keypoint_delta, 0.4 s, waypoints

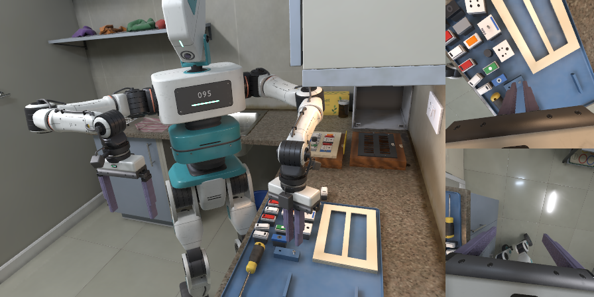R -309 489 763, 0 100 0, -93 0 38, 128. L 135 593 710, 0 100 0, 71 0 -71, 18. Base. Camera 666, -4 39 92, 99 11 0

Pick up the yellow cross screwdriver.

R500500500 L500538501498501498498501498 B500500500
